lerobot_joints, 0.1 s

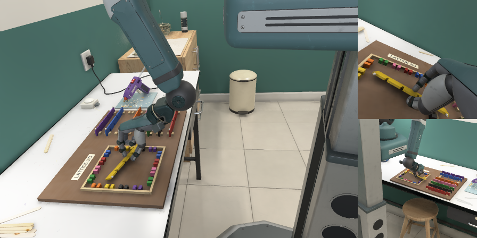R joints -14 84 121 -74 19, 428 117 790, 18 25 -95, 98 -3 18, 4, tips 15 33 123, 16 61 124, 6 44 68. Torso joints 820. Base. Camera 38 565 1219, 39 -78 -50, -91 -40 -8
{"j1.pos": -13.8, "j2.pos": 84.2, "j3.pos": 120.7, "j4.pos": -74.2, "j5.pos": 19.5, "grip.pos": 4, "thumb_x.pos": 15.2, "thumb_y.pos": 32.9, "thumb_z.pos": 123.2, "index_x.pos": 15.7, "index_y.pos": 60.5, "index_z.pos": 124.2, "middle_x.pos": 6.0, "middle_y.pos": 43.5, "middle_z.pos": 67.7, "t1.pos": 820.4, "forward.pos": 0.0, "left.pos": 0.0, "turn_left.pos": 0.0}

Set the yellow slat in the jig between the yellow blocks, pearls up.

{"j1.pos": -13.7, "j2.pos": 84.1, "j3.pos": 120.6, "j4.pos": -74.0, "j5.pos": 19.4, "grip.pos": 3, "thumb_x.pos": 15.5, "thumb_y.pos": 33.7, "thumb_z.pos": 123.1, "index_x.pos": 15.4, "index_y.pos": 60.6, "index_z.pos": 124.2, "middle_x.pos": 6.0, "middle_y.pos": 43.5, "middle_z.pos": 67.3, "t1.pos": 820.3, "forward.pos": -0.2, "left.pos": 0.0, "turn_left.pos": 0.0}
